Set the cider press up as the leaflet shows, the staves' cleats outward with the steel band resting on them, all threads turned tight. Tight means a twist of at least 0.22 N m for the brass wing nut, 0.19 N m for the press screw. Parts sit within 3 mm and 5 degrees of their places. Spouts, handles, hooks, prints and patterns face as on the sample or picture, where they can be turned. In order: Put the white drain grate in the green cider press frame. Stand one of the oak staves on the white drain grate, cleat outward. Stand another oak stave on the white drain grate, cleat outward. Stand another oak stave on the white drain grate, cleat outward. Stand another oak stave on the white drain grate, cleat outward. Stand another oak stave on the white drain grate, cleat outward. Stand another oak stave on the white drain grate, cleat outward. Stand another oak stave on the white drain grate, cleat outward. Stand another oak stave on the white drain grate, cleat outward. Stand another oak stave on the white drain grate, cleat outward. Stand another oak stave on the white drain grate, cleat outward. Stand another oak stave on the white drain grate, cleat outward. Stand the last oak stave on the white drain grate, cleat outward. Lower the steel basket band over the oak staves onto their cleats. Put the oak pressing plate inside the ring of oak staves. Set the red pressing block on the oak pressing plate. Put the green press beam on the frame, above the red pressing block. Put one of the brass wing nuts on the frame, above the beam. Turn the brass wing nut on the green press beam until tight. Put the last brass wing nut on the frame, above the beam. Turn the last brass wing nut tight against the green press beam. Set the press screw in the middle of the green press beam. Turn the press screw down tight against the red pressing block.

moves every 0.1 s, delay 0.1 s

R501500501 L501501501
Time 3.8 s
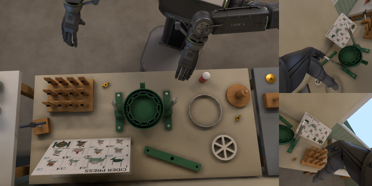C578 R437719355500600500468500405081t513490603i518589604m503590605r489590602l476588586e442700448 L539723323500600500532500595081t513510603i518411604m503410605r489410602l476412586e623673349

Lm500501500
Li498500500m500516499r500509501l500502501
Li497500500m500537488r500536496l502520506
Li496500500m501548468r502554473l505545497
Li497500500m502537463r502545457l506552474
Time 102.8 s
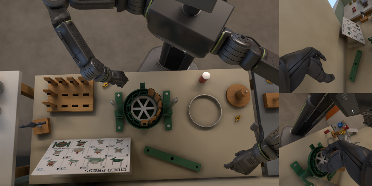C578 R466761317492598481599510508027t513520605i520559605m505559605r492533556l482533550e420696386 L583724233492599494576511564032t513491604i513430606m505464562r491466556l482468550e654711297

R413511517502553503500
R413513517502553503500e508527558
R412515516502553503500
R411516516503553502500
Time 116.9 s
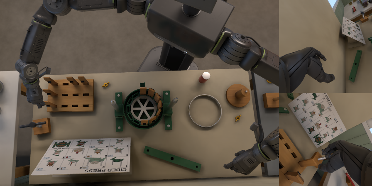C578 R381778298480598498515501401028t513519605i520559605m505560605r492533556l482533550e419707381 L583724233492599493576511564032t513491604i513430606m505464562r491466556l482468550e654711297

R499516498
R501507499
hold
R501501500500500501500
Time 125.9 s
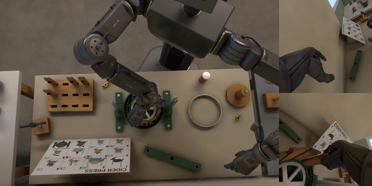C578 R494774276482598505463498407007t514534603i519553604m503552603r492533556l482533550e458686324 L583724232492599494576511564032t513491604i513430606m505464562r491466556l482468550e654711297

R500508502
R500508501e502502498
R500508501e502502498
R500507501e502502498
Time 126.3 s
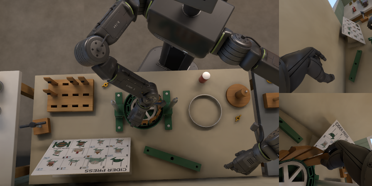C578 R495777276482598505463498407007t514534603i519553604m503552603r492533556l482533550e458687323 L583724232492599494576511564032t513491604i513430606m505464562r491466556l482468550e654711297

Re500501499
hold
hold
hold
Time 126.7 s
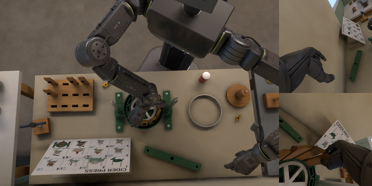C578 R495777276482598505463498407007t514534603i519553604m503552603r492533556l482533550e458688323 L583724232492599494576511564032t513491604i513430606m505464562r491466556l482468550e654711297

hold
Rt500505498i500497499m500498499
R500499501t501500500i500499500m500499500
R500489501t500499500i500501500m500501500
R499476501t500499500i500502500m500502500
R499462502t500498500i500503500m500503500e496472514
R498452502t500498500i500503500m500503500e494466519
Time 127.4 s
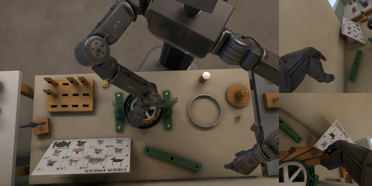C578 R494773276482598505463498407011t514532603i519555605m503554603r492533556l482533550e457684325 L583725232492599494576510564032t513491604i513430606m505464562r491466556l482468550e654711297

R494440502t499493500i500504500m500504500e492460526
R488430504t499491501i501502500m501503501e488456535
R476428506500498500500t499491501m502502502e479458546
R463432510500495500500t499493501m502501502e471466554
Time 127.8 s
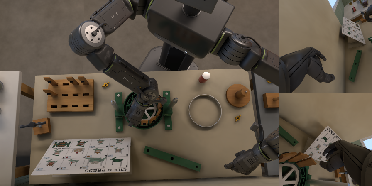C578 R492753276482598505463498407021t513525603i519559605m503558603r492533556l482533550e453670335 L583725232492599494576511564032t513491604i513430606m505464562r491466556l482468550e654711297

R448446512500493500500i500501501m501501501e462479560
R435462515501492500500i500501501e457493564
R425480517501492500500e455507564
R419494519501491501500
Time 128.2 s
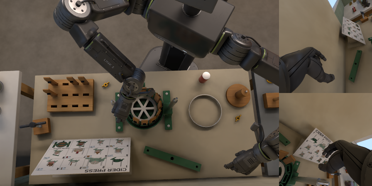C578 R475736279482598504470499405028t513520604i520560606m505559605r492533556l482533550e440666355 L583724233492599494576511564032t513491604i513430606m505464562r491466556l482468550e654711297

R417506522500491501500e455535563
R418515524500491501500e458547562
R419522527501491501500e465552560
R420527529501491502500m501500500
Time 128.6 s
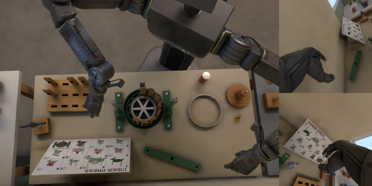C578 R449737285482598502480499402028t513519604i520560606m505559605r492533556l482533550e426679375 L583724233492599494576511564032t513491604i513430606m505464562r491466556l482468550e654711297

R423532531501491502500e482547553
R425535532500492502500
R427538533500492501500
R429540533500491501500e497534538
